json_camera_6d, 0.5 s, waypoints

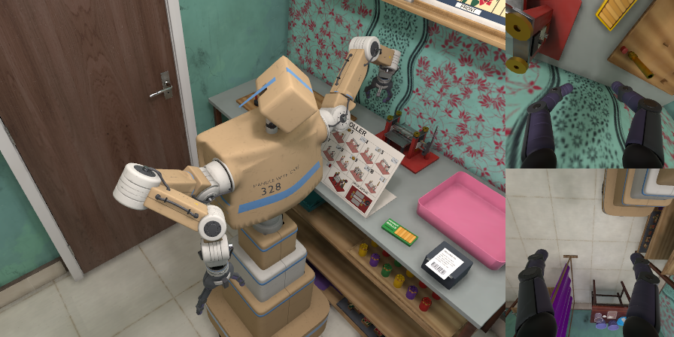R -91 370 1227, 1 72 69, 80 -42 42, 126, tips 0 -74 146, 0 74 147. L 586 -330 1989, 7 44 89, -94 -28 21, 60, tips 0 42 146, 0 -34 147. Base. Camera 1345, -2 -72 -69
{"right": {"position": [-0.091, 0.370, 1.227], "rotation": [-0.596, -0.552, 0.584, 0.803, -0.422, 0.421], "gripper": 0.126, "thumb": [0.000, -0.074, 0.146], "index": [0.000, 0.074, 0.147]}, "left": {"position": [0.586, -0.330, 1.989], "rotation": [-0.341, 0.853, -0.396, -0.938, -0.277, 0.210], "gripper": 0.060, "thumb": [0.000, 0.042, 0.146], "index": [0.000, -0.034, 0.147]}, "base": [0.000, 0.000, 0.000]}

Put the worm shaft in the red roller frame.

{"right": {"position": [-0.092, 0.370, 1.227], "rotation": [-0.596, -0.551, 0.584, 0.803, -0.422, 0.421], "gripper": 0.126, "thumb": [0.000, -0.074, 0.146], "index": [0.000, 0.074, 0.147]}, "left": {"position": [0.474, -0.366, 2.044], "rotation": [0.010, 0.953, -0.303, -1.000, 0.008, -0.009], "gripper": 0.029, "thumb": [0.000, 0.025, 0.144], "index": [0.000, -0.012, 0.142]}, "base": [0.000, 0.000, 0.000]}
